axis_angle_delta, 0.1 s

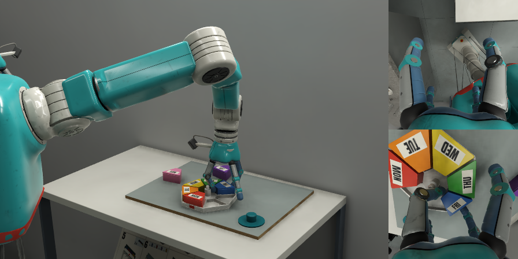R 250 -634 38, -3 7 -100, 38 -92 -7, 43, tips 0 -28 123, 80 0 119, 0 28 123, -83 0 119. L 351 -52 282, 0 0 -100, 0 -100 0, 126, tips 0 73 123, 73 0 123, 0 -73 123, -73 0 123. Base. Camera -1050 -451 621, 95 -8 -31, -9 -100 -3

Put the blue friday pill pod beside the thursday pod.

right position: 0.0 0.0 0.0; rotation: 0.72 0.30 -0.63 0.1; gripper: 4.9; thumb: 0.0 -0.4 0.0; index: 0.1 0.0 0.0; middle: 0.0 0.2 0.0; ring: -0.1 0.0 0.0
left position: 0.0 0.0 0.0
base: 0.0 0.0 0.0
